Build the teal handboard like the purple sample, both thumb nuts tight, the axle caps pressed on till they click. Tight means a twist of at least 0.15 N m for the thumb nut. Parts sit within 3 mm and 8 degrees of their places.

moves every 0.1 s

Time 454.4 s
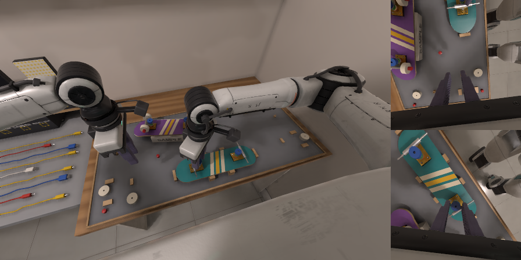C552 R504613304500600500462500407031e578546316 L452600301500600500528500404026e388536261

R500500500500442500500
R500500500500442500500
R500500500500442500500
R500500500500442500500
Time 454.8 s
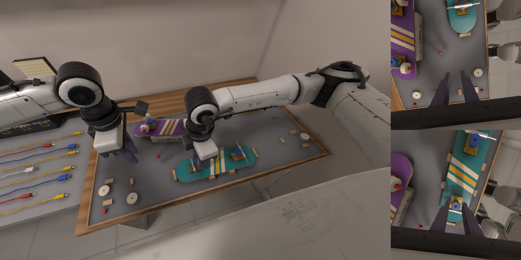C552 R504613304500600500548500412031e578543316 L452600301500600500528500404026e388536261

R500500500500442500500
R500500500500443500500e498492501
R500500500500443500500
R500499500500442500500
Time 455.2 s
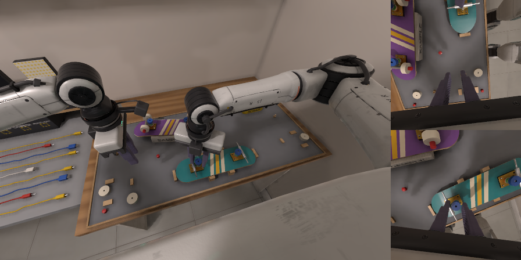C552 R504614304500600500598500482031e578540317 L452600301500600500528500404026e388536261

R500500500500442500500
R500500500500442500500
R500500500500442500500
R500500500500442500500
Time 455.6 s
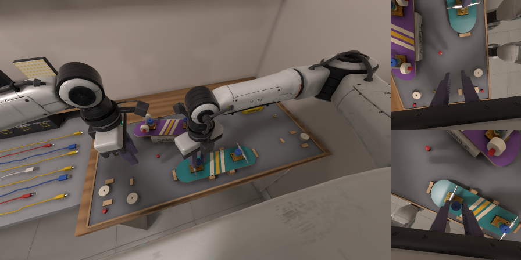C552 R504614304500600500576501565031e578538317 L452600301500600500528500404026e388536261

R500500500501443500500e498492501
R500500500501443500500
R500500500500446500500
R500500501500467499500
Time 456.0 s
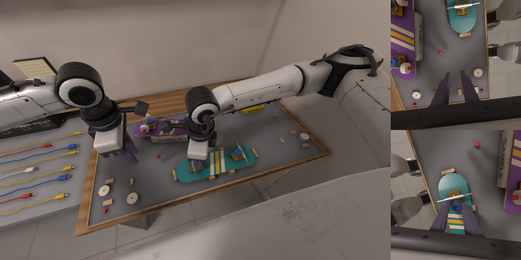C552 R504614304500600500506500600031e577536317 L452600301500600500528500404026e388536261

R500500500500489500500
R500500500500498500500
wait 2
R500500500500500500483
hold
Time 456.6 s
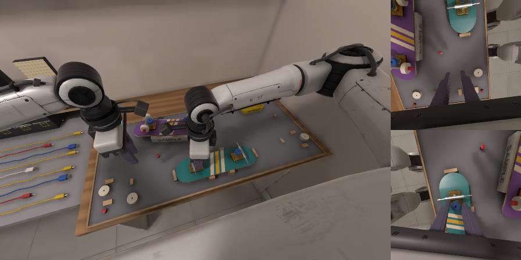C552 R504614304500600500501500600031e577535317 L452600301500600500528500404026e388536261

hold
hold
R500500500500504500500
R500500500500523500500
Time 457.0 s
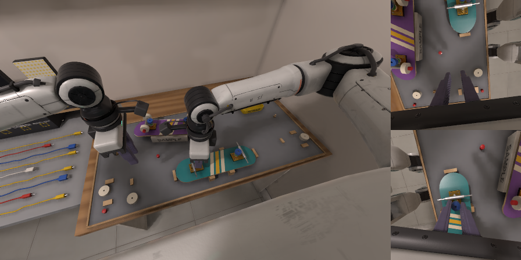C552 R504614304500600500504500600023e577535317 L452600301500600500528500404026e388536261

R500500500500544500500
R500500500500552500500
R500500500500554500500
R500500500500554500500e500501500
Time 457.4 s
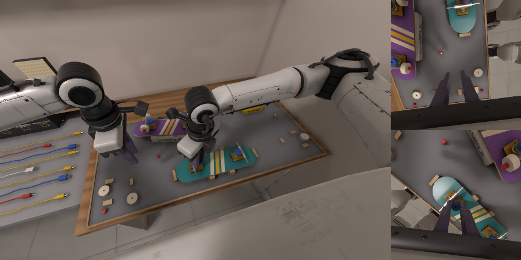C552 R504614304500600500570500571023e577538317 L452600301500600500528500404026e388536261

R500500500500554500500
R500500499500554500500
R500500499500554500500
R500500500500554500500
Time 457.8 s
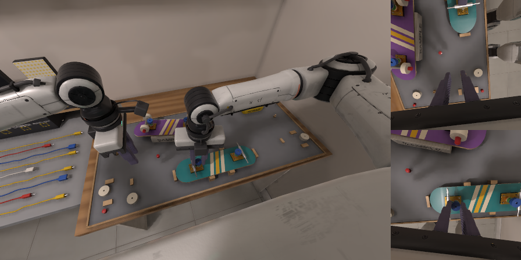C552 R504614304500600500600500507023e577539317 L452600301500600500528500404026e388536261

R500500500500554500500
R500500500500554500500
R500500500500554500500
R500500500500554500500
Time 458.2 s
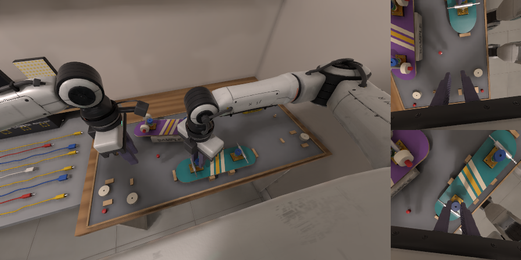C552 R504614304500600500565500424023e578542317 L452600301500600500528500404026e388536261

R500500500500554501500e501503499
R500500500500554501500
R500500500500554500500
R500500500500554500500
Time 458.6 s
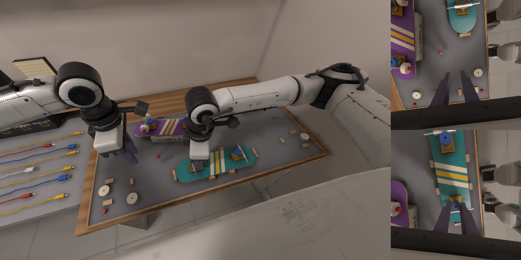C552 R504614304500600500488500401023e578544316 L452600301500600500528500404026e388536261

R500500500500554500500
R500500500500554500500
R500499500500554500500
R500499500500554500500
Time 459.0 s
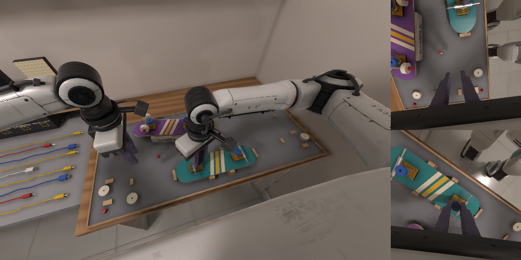C552 R504614304500600500425500433023e578548315 L452600301500600500528500404026e388536261

R500500500500554500500e501504499
R500500500500554500500
R500500500500554500500
R500500500500554500500
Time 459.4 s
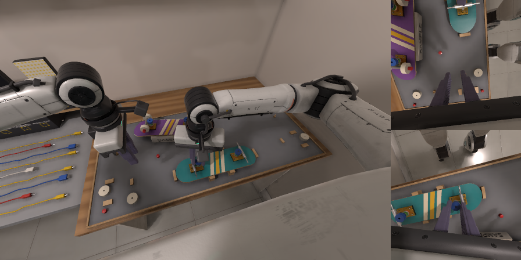C552 R504614304500600500402500520023e578551315 L452600301500600500528500404026e388536261

R500500500500554500500
R500500500500554500500
R500500500500551501500
R500499500500531501500
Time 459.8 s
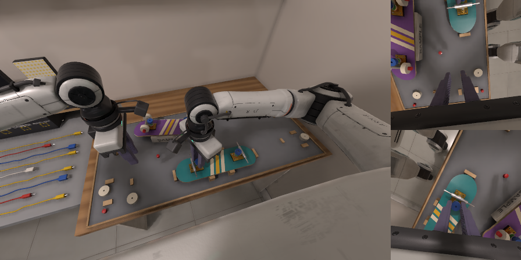C552 R504614304500600500447500585023e578555313 L452600301500600500528500404026e388536261

R500500500500511500500
hold
hold
R500499500500499500514
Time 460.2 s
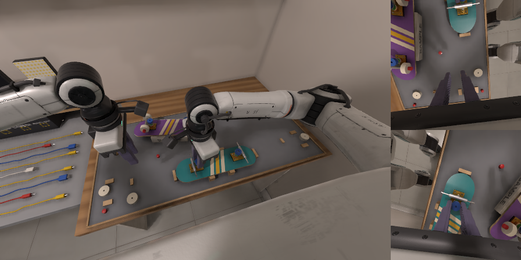C552 R504614304500600500456500590023e578555313 L452600301500600500528500404026e388536261

R500499500500499500509
hold
hold
hold
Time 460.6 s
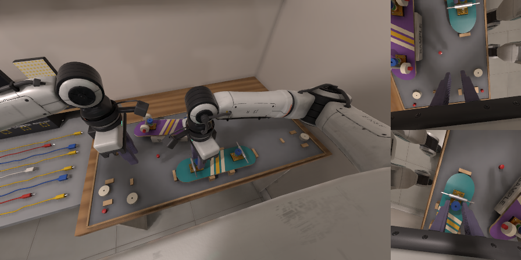C552 R504613304500600500455500589032e578555313 L452600301500600500528500404026e388536261

hold
R500501500500497500500
R500500500500477500500
R500500500500457500500e501490503
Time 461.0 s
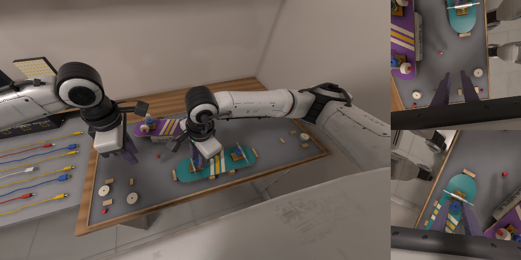C552 R504613304500600500435500576032e578555314 L452600301500600500528500404026e388536261

R500500499500448500500
R500500500500446500500
R500500500500446500500
R500500500500446500500
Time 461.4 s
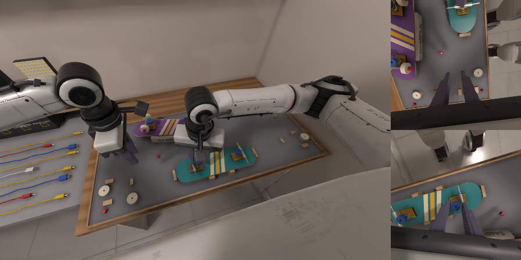C552 R504614304500600500400500504032e578551315 L452600301500600500528500404026e388536261

R500500500500446500500
R500500500500446501500
R500500500500446500500
R500500500500446500500e500491502
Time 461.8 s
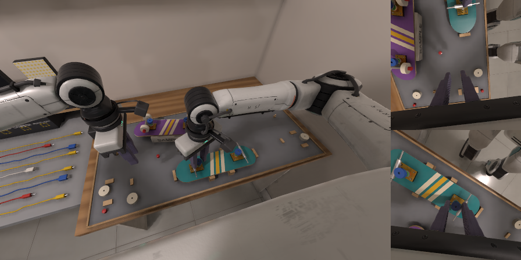C552 R504614304500600500430500429032e578548315 L452600301500600500528500404026e388536261

R499499500500446500500
R500500500500446500500
R500500500500446500500
R500500500500446500500
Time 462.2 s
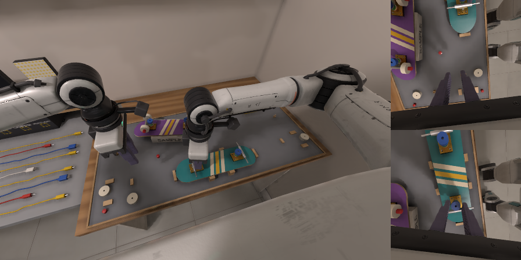C552 R504614304500600500495500400032e578545316 L452600301500600500528500404026e388536261

R500500500500446500500
R500500500500446500500
R500500500500447500500
R500500500500447500500e499492501
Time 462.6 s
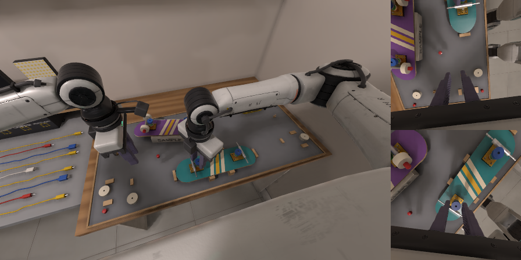C552 R504614304500600500577500436032e578542317 L452600301500600500528500404026e388536261

R500500500500446500500
R500499500500446500500
R501500500500446500500
R500500500500446500500
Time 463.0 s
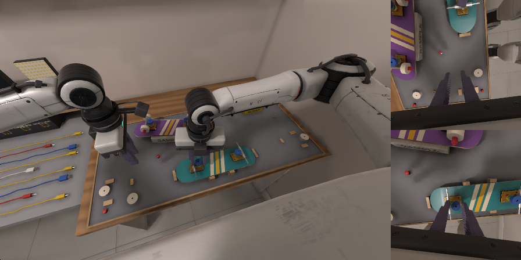C552 R504614304500600500599500513032e578540317 L452600301500600500528500404026e388536261

R500500500500446500500
R500500500500446500500
R500500500500446499500
R500500500500446499500
